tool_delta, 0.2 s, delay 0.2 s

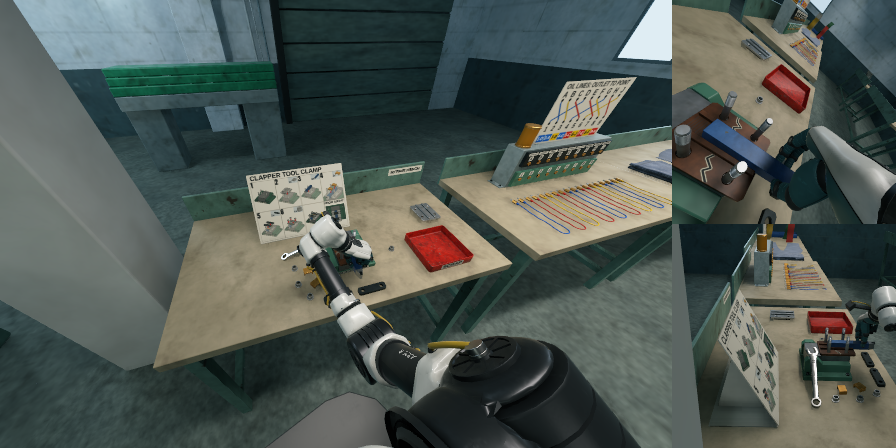R 71 612 508, 0 100 1, 96 0 28, 20, tips 16 30 124, 24 64 125, 6 65 125, -10 41 57, -22 41 51. Base. Camera 1568, 0 65 76, 100 0 0

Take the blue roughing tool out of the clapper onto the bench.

R499500501500500500511t500493500i500507500m500507500r500499501l500499501 B500500500
